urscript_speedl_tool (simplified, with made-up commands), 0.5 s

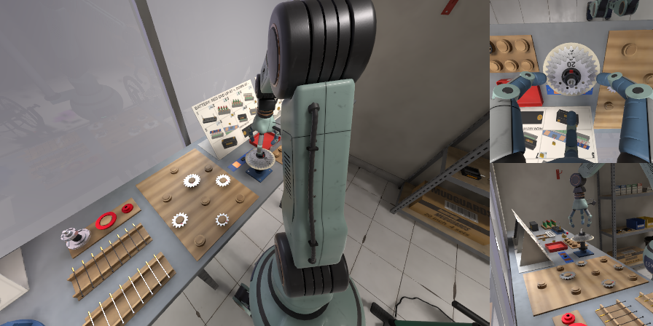R 73 491 547, 0 100 0, -96 0 -29, 86, tips 0 -51 145, 44 26 145, -44 26 145. Base. Camera 673, 0 74 67, 100 0 0

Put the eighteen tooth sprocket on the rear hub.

speedl(in_tool([0.000, 0.000, 0.000, 0.00, 0.00, 0.00]), a=5)
rq_move(0)
set_thumb([0.000, -0.025, -0.002])
set_index([0.021, 0.012, -0.001])
set_middle([-0.021, 0.012, -0.001])
set_base([0.000, 0.000, 0.000])
